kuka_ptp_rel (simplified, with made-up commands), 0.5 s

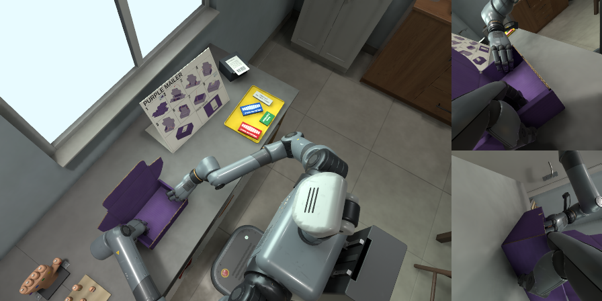R joints 22 38 -57 105 43 -27 -44, 515 15 20, 53 20 -82, -5 98 20, 5, tips 17 35 123, 24 56 124, 6 58 124, -14 59 121. L joints 21 42 -23 91 75 -82 -68, 522 238 27, 1 9 -100, 1 100 9, 24, tips 17 -29 123, 26 -69 125, 6 -70 124, -14 -68 121. Torso joints 684. Camera 189 248 1232, 19 -40 -90, -83 -55 6

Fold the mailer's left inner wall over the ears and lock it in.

R: PTP_REL {A1 -0.16, A2 0.36, A3 0.03, A4 0.30, A5 0.14, A6 0.24, A7 -0.08}
R: GRIP(0.0)
L: PTP_REL {A1 -0.28, A2 0.03, A3 0.82, A4 0.50, A5 1.10, A6 -0.23, A7 -0.29}
L: GRIP(0.0)
L: SET_thumb({thumb_x 2.7, thumb_y -21.2, thumb_z -10.5})
L: SET_index({index_x -1.5, index_y 12.9, index_z -5.6})
L: SET_middle({middle_x 0.0, middle_y 7.6, middle_z -2.8})
L: SET_ring({ring_x 0.1, ring_y 4.0, ring_z -1.0})
